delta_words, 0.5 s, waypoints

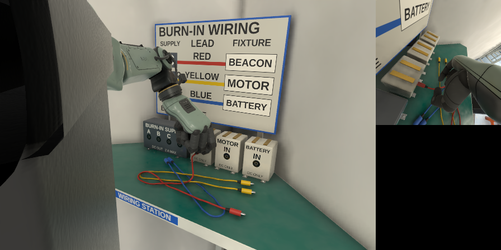R 20 263 626, -1 98 20, 77 13 -62, 10, tips 22 36 128, 23 77 130, 8 52 86, -14 50 75. Base. Camera 327, 1 28 96, 100 -2 0

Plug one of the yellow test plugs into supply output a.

R right 78 down 9 near 87 tipnear 4 cw 38 tipright 4 open 1t500500500i500500500m500500503r500499504 B500500500
